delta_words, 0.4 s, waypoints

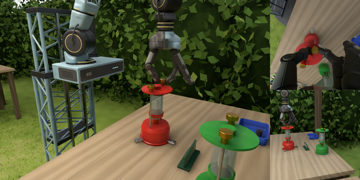R 110 181 717, 0 100 1, 100 0 -7, 18, tips 0 -22 175, 30 99 175, 0 19 177, -30 102 174. Camera 426, 0 31 95, 100 0 0

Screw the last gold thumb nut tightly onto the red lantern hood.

R up 1 near 1 cw 41 close 14t500505498i500500500m500491497r500501499
